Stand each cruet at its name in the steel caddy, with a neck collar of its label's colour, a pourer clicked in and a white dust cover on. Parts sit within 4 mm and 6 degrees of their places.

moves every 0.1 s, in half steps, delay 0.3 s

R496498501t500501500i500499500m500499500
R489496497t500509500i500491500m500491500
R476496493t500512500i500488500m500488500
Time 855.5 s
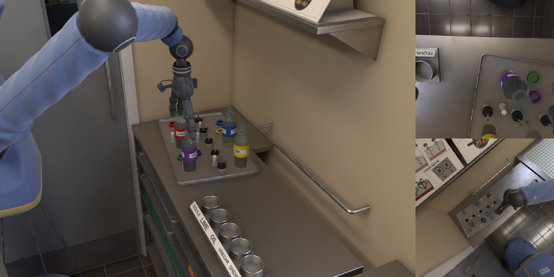C530 R476661561500600500465500594152t500408677i515590678m485590678e446548458

R466496489t500511499i500489499m500489499
R463498489t500508499i500490499m500490499
R473498490t500506500i500489500m500489500
Rt500506500i500488500m500488500
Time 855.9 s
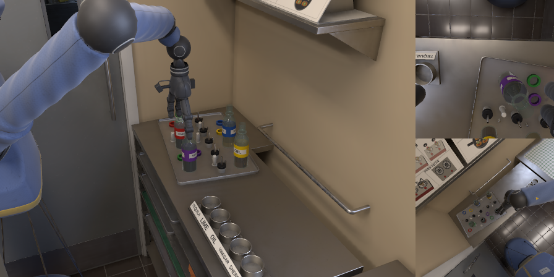C530 R473661560500600500465500594138t500419677i515579679m485579679e445548457

R496498501t500506500i500488500m500488500
Rt500507500i500488500m500488500
Rt500508500i500488500m500488500
Rt500509500i500488500m500488500
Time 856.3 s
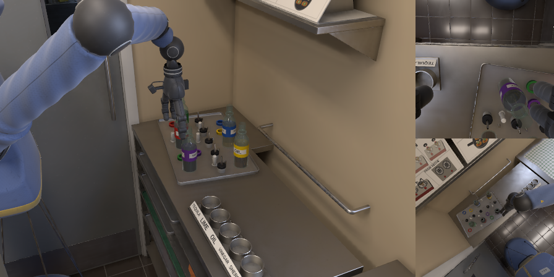C530 R469661558500600500465500594116t500427677i515566678m485566678e444548454

Rt500509500i500488500m500488500
R493494501t500509500i500488500m500488500
Rt500510500i500488500m500488500
Rt500510500i500488500m500488500
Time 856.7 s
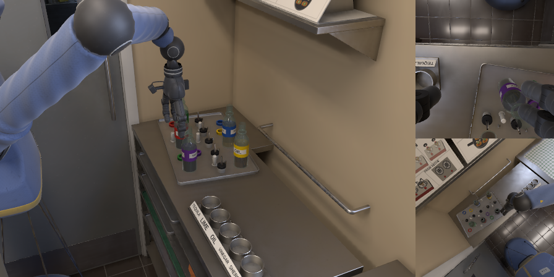C530 R469661559500600500465500594091t500437677i515551678m485551678e444548454

Rt500511500i500488500m500488500
Rt500512500i500495500m500495500
Rt500512500i500495500m500495500
Rt500512500i500497500m500497500
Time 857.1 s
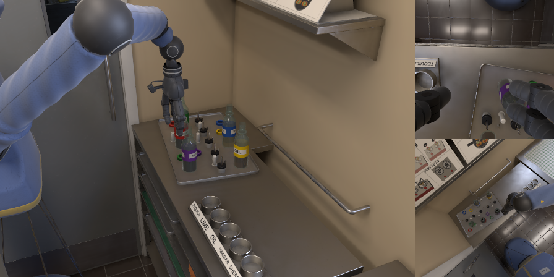C530 R469661559500600500465500594065t500449677i515536678m485536678e444548454

R496492501t500501500i500499500m500499500e500494500
R496482501t500507498i500492498m500492498e500484500
R497472503t500506500i500499500m500499500e501476499
R497466503t500505500e503472497
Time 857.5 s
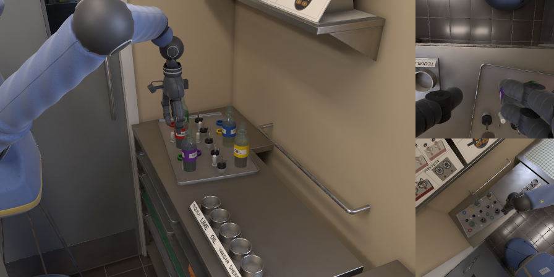C530 R469661559499600500465500594044t500464677i515530678m485530678e444548454

R497458500t500501500i500501500m500501500e503466497
R497450500t500501500i500501500m500501500e501460496
R496442501e499456496
R496444501e499458499
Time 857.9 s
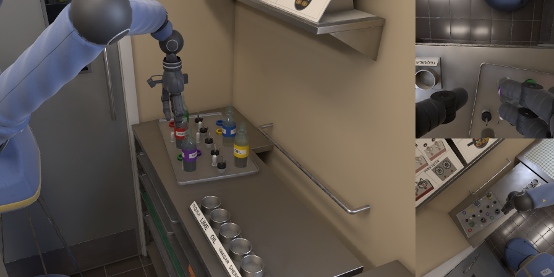C530 R469655559500600500465500594037t500469676i515528678m485528678e444543454

R497454503e501462499
R499460501e504464499
R499456501e504462499
R496454501e503460497
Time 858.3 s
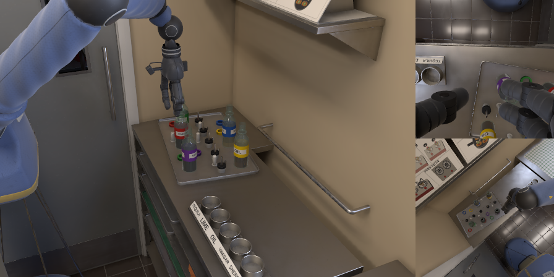C530 R468644559500600500465500594037t500469676i515528678m485528678e443533454

R496452501e503460497
R496454501e503460497
R496454501e503460497
R496456501e504462499
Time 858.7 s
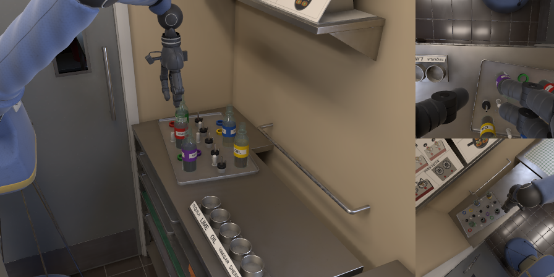C530 R469635559499600500465500594037t500469676i515528678m485528678e443524454

R497452503e503460497
R497456503e503462497
R496454501e501462499
R497456500e503462497
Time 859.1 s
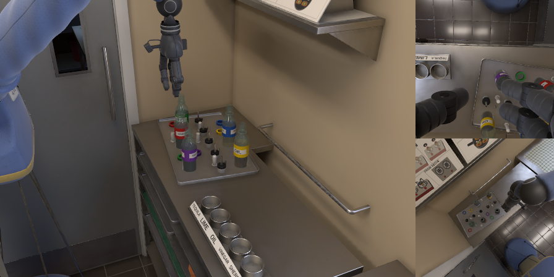C530 R469626559500600500465500594037t500469676i515528678m485528678e443515454

R497454500e503460497
R496454501e503460497
R496454501e503462497
R497454503e503462497
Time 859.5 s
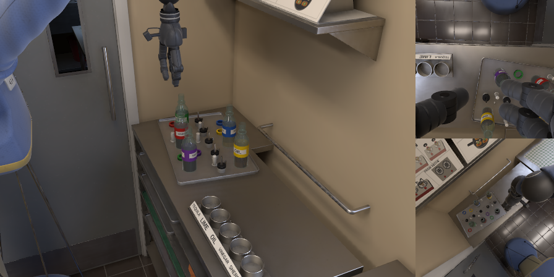C530 R469617559500600500465500594037t500469676i515528678m485528678e443506454

R497456503e504462499
R496456501e504462499
R496454501e503460497
R496452501e503460497
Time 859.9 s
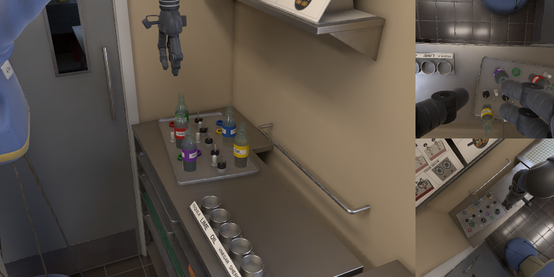C530 R469608559500600500465500594037t500469676i515528678m485528678e443497454

R496452501e503460497
R496456501e504462499
R497462503e506464500
R497472503e507470499
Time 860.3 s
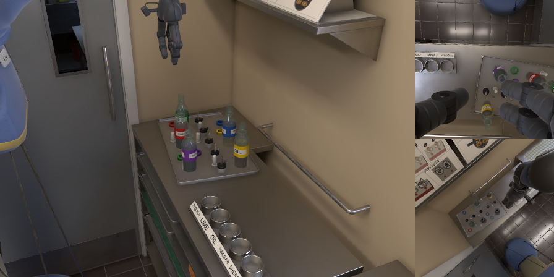C530 R469599559500600500465500594037t500469676i515528678m485528678e443488454

R496480501e506482497
hold
hold
hold
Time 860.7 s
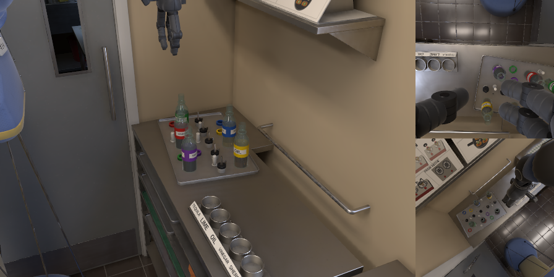C530 R469592559499600500465500594037t500469676i515528678m485528678e444479454

hold
hold
B502499500
B509497500
B520494500
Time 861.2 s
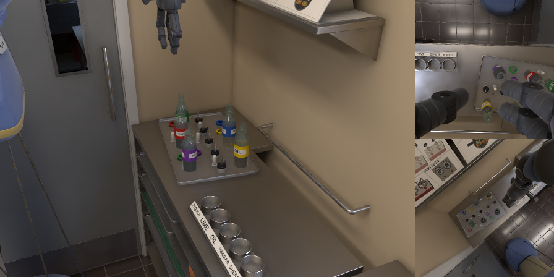C530 R469592558499600500465500594037t500469676i515528678m485528678e444479454

B530490500
B537487500
R504500501 B541486500
B541486500
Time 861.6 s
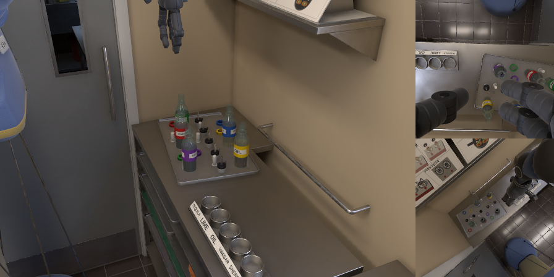C530 R471591559500600500465500594037t500469676i515528678m485528678e448479454

B539487500
B532490500
B522493500
B511496501
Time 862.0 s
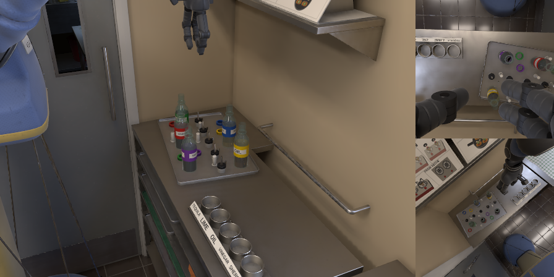C530 R491592559499600500465500594037t500469676i515528678m485528678e465479455

hold
hold
hold
hold
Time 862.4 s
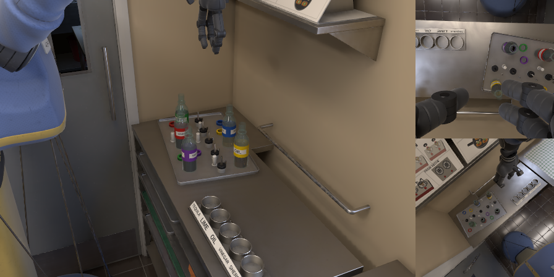C530 R501592560499600500465500594037t500469676i515528678m485528678e475478455

hold
hold
hold
hold
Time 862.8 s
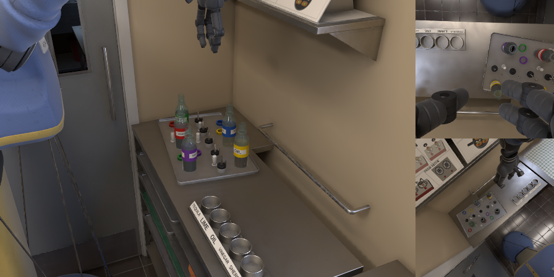C530 R500591560500600500465500594037t500469676i515528678m485528678e475478455

R489508509
R483526517
R480552523
R479572527e534534525
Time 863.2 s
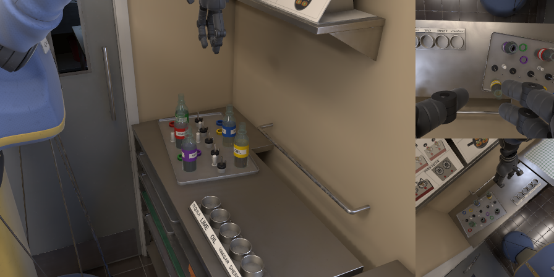C530 R500592560499600500465500594037t500469676i515528678m485528678e475478455

R478590528e540540531
R473596530e544546535
R472598528e545550537
R472598528e544554541
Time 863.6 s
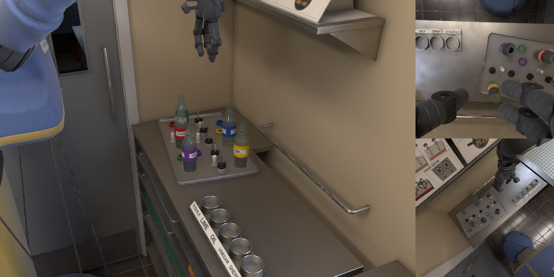C530 R497602564499600499465500594037t500469676i515529678m485529678e480483460

R472598528e544556544
R473598530501500499500e544558546
R473598530e541560549
R473598530e538564549
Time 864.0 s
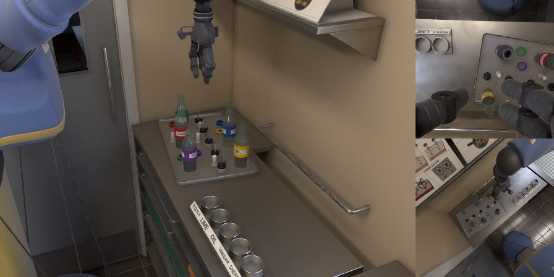C530 R492623570499600499465501594037t500469676i515529678m485529678e489492470

R472598528e537568551
R475596528e536568549
R477588526e530564547
R479578521e524560541
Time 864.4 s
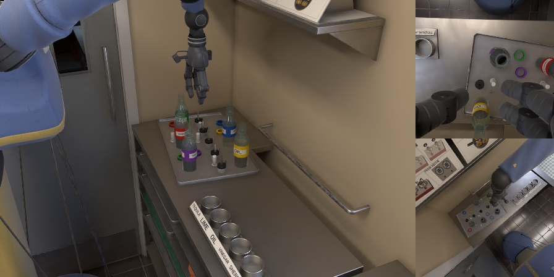C530 R487644576500600499465501594037t500469676i515529678m485529678e498503482

R482560518e519550532
R485544513e514538520
R490522507501500499500
hold
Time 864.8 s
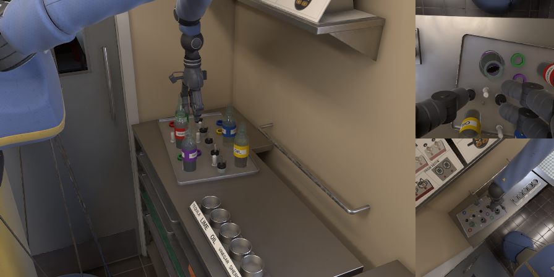C530 R483663581499600499465500594037t500469676i515529678m485529678e504516494

hold
hold
hold
hold
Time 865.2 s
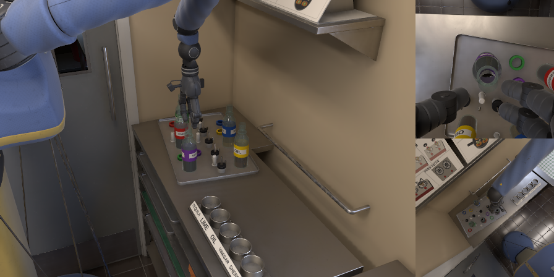C530 R481670583500600500465500594037t500469676i515529678m485529678e505520497

R497498503
R499498504
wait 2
R497498500
hold
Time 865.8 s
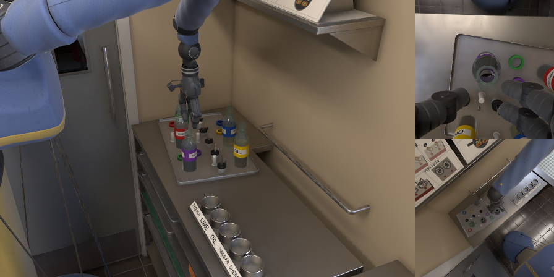C530 R482669583500600500465500594037t500469676i515529678m485529678e505520497

R493504499
R483514494
R479526493t500504500i500496500m500496500
R482534496
R489534497t500504500
R494528500t500504500i500496500m500496500e511536497
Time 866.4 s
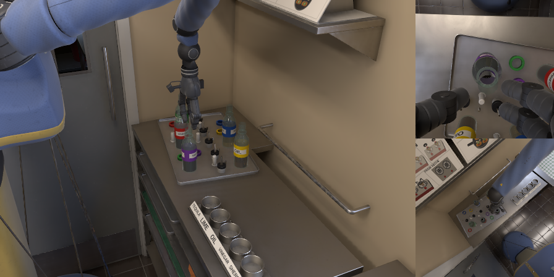C530 R481671582500600500465500594037t500469676i515529678m485529678e506522497

R496516501t500504500i500496500m500496500e510532490
R496506501t500504500e506520491
Rt500504500i500496500m500496500
Rt500504500i500496500m500501500
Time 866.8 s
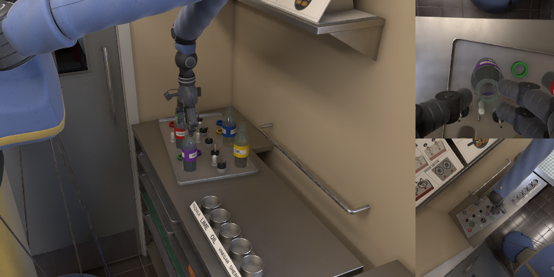C530 R478678581500600500465500594027t500474676i515524678m485524678e508528499

Rt500504500
Rt500499500i500496500
Rt500507497i500494498m500492498
Rt500515494i500489496m500487496
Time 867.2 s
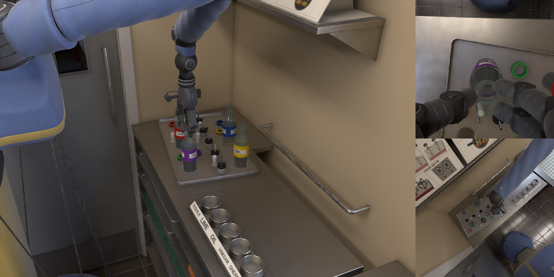C530 R478679581500600500465500594019t500479676i515520678m485522678e508530498

Rt500511496i500493497m500491498
R497484500t500514494i500491496m500490497
R499462499t500516493i500489495m500488496
R504442484t500517493i500487495m500487495
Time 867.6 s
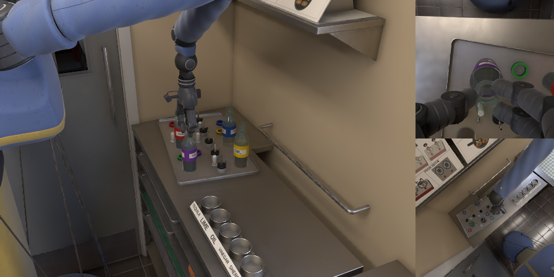C530 R478679581500600500465500594016t500481676i515518678m485521677e508530498

R511428460t500518493i500486495m500485495
R521434433t500520491i500484494m500483494e483456407
R529450414t500522490i500483493m500482493e481468388
R536468401e480484378
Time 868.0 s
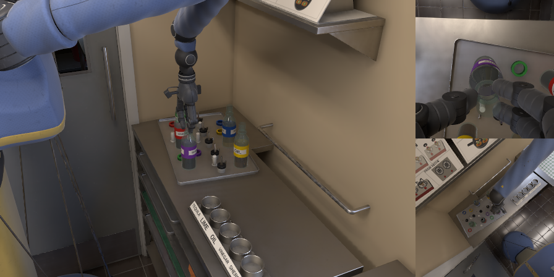C530 R479673580500600500465500594015t500482676i515518677m485521677e507526495

R536482395t500521490e478496377
R538490394500500500500e474502376
R536496395e470508377
R536498395e465514381
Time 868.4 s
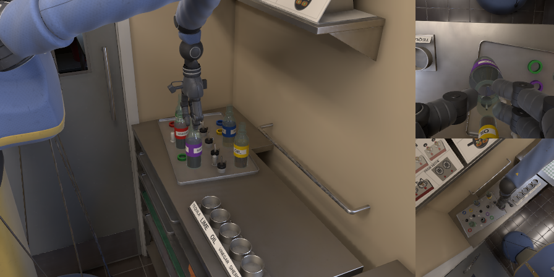C530 R485663563500600501465499594014t500482676i515518677m485520677e503519472

R536498395e461516383
R536496395500502500500e454516384
R536498395e451520390
R538498394e449524393
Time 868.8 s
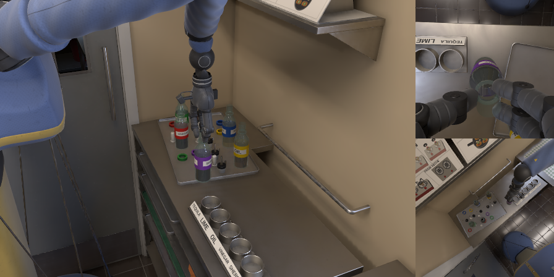C530 R494663540500600501465499594014t500482676i515518677m485520677e497520447

R538498394e446526398
R536498395e444530406
R536498398e444532411
R535498399e442558403
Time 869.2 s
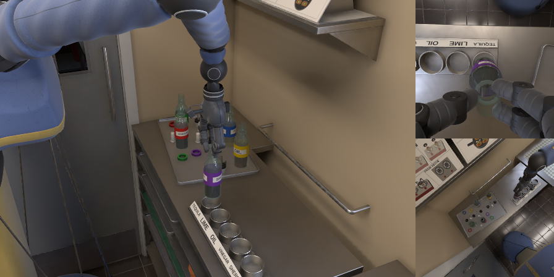C530 R502663518499600502465498594014t500482676i515518677m485520677e487524423

R536498398500500500500e437588398
R536498395e436600406
R538498394
R538498394
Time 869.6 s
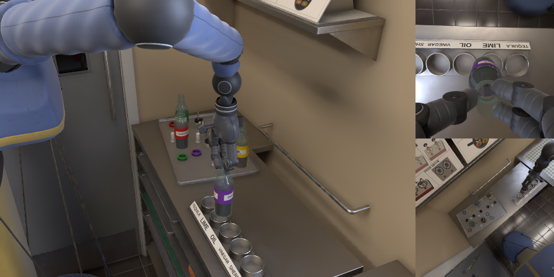C530 R510663496499600502465498594014t500482675i515518677m485520677e474532403

R538496397
R535498402
R531502412
R525508432e477514483
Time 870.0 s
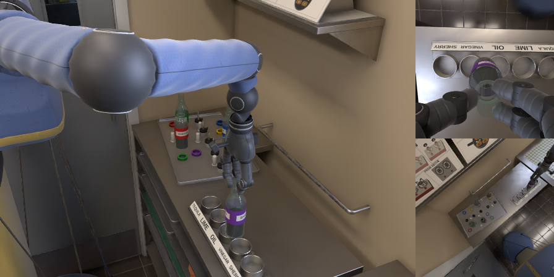C530 R519664473499600503465496594014t500482675i515518677m485520677e461547386

R515516456
R508512477
R501506493
hold
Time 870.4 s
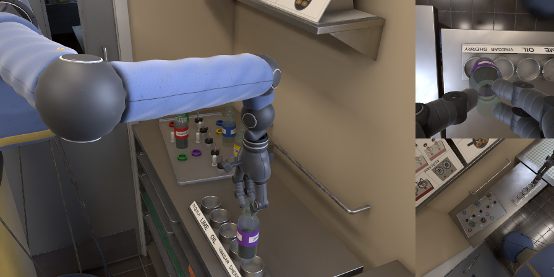C530 R526666455499600503465496594014t500482675i515518677m485520677e452553378

R496494501
hold
R499494501
R501496501
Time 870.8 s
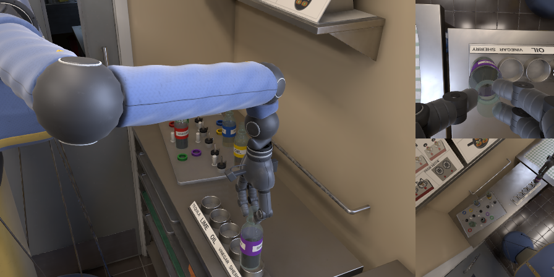C530 R527668452499600503465497594014t500482675i515518677m485520677e452553378

R504496501501500499500
R504496501e494516492
R501496501500500497500
R497500500500500497500
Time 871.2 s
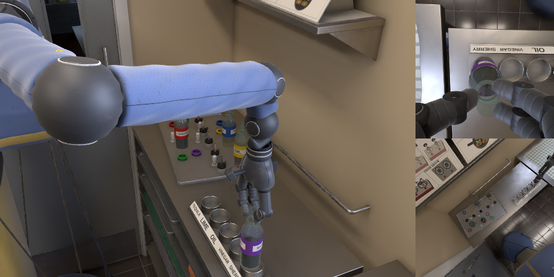C530 R527668451499600502465498594014t500482675i515518677m485520677e452553378

R496504501
R497504503
R497506503
R499506501
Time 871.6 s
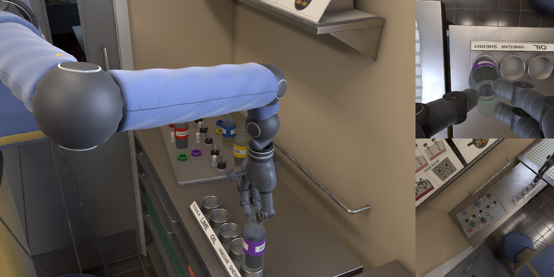C530 R528669451501600503465497594014t500482675i515518677m485520677e451556377

R497506500
R496506501
R496506501
R496506501
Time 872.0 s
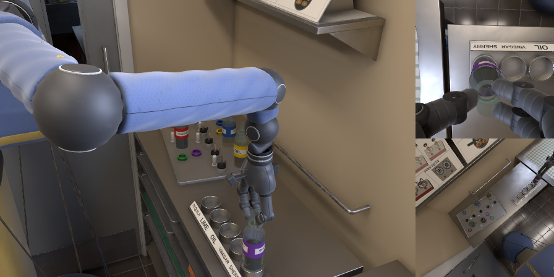C530 R528671452501600503465497594014t500482675i515518677m485520677e451556377

R499506501
R499506501
R497506503
R496504501t500520491m500481492
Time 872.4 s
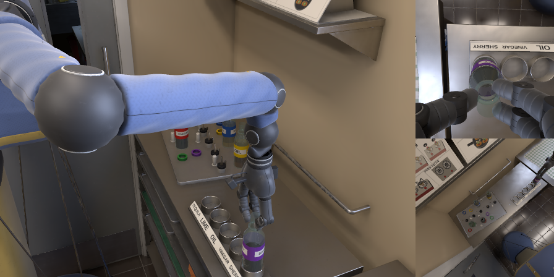C530 R528674451501600503465497594014t500482675i515518677m485520677e452557378

R496504501
R497504500e501514501
R497502500e500516500
R496500501
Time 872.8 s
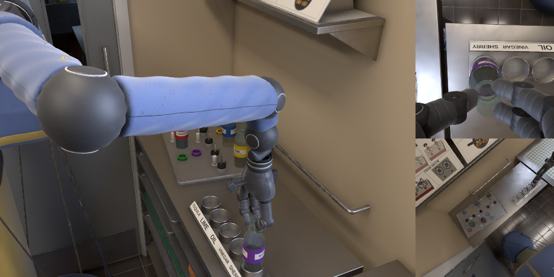C530 R528676452501600503465497594014t500482675i515518677m485520677e452557378

R496498501
hold
hold
hold
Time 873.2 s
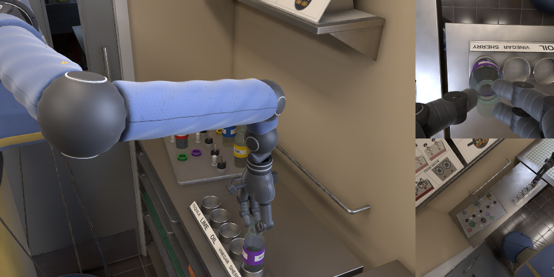C530 R528677451501600503465497594014t500482676i515518677m485520677e452559378

Rt500511495i500490496m500489496
Rt500501500i500499500m500499500
R499496501t500499500i500501500m500501500
Rt500498500i500503500m500503500
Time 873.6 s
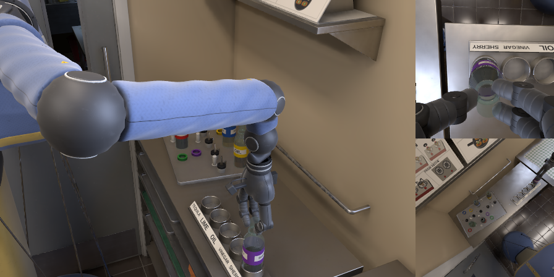C530 R528677452501600503465497594014t500482676i515518677m485520677e452559378

Rt500497500i500503500m500503500
R496496501t500492500i500507500m500507500
Rt500491500i500509500m500508500
Ri500507500m500505500
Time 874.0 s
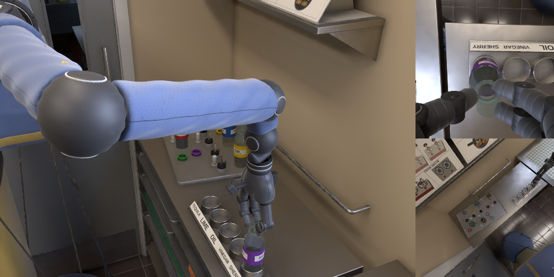C530 R529677451501600503465497594019t500480676i515520678m485523678e452559378

Rm500501500
hold
R497484503
R496462501t500499501
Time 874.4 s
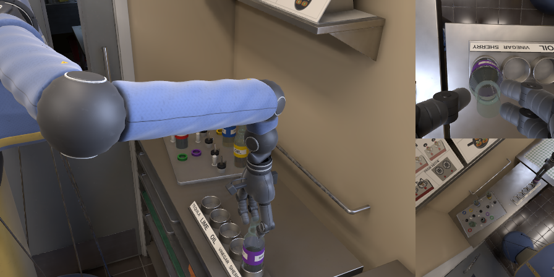C530 R528677451501600503465497594036t500471676i515528678m485530678e452559378

R492446517
R482444547
R472458579
R467478599e548474539
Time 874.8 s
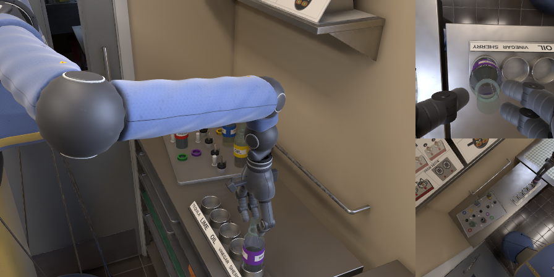C530 R528674451501600503465497594037t500470676i515529678m485529678e451559377

R461492610499500501500
R460496612
R457498612
R458498611e561482561
